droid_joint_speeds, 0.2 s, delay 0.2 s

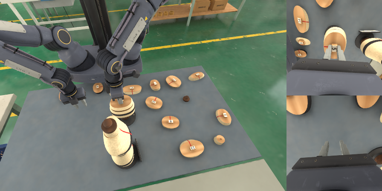R joints 22 46 32 133 -84 43 74, 315 -157 56, 0 0 -100, -16 99 0, 36. L joints -3 34 25 111 -41 54 -34, 401 80 179, 1 0 -100, 100 1 1, 17. Torso joints 588. Base. Camera 761 137 691, -58 9 -81, 17 99 -2

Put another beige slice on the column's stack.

[0.00, 0.00, 0.00, 0.00, 0.00, 0.00, 0.00, 0.67, 0.01, 0.03, -0.02, 0.02, -0.03, -0.05, 0.01, 1.00, 0.000, 0.000, 0.000, 0.00]
